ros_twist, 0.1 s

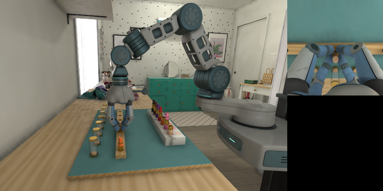R 582 47 52, 0 0 -100, 54 84 0, 13, tips 0 -16 158, 16 0 158, 0 17 158, -15 0 158. Base. Camera 466 597 282, 5 -98 -20, -100 -5 2

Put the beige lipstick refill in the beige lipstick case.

twist: {linear: {x: -0.011, y: -0.003, z: 0.093}, angular: {x: 0.00, y: 0.00, z: 0.00}}
gripper: {position: 0.000}
thumb: {thumb_x: 0.000, thumb_y: 0.045, thumb_z: -0.031}
index: {index_x: -0.052, index_y: 0.000, index_z: -0.037}
middle: {middle_x: 0.000, middle_y: -0.056, middle_z: -0.040}
ring: {ring_x: 0.050, ring_y: 0.000, ring_z: -0.038}
cmd_vel: {linear: {x: 0.000, y: 0.000}, angular: {z: 0.00}}
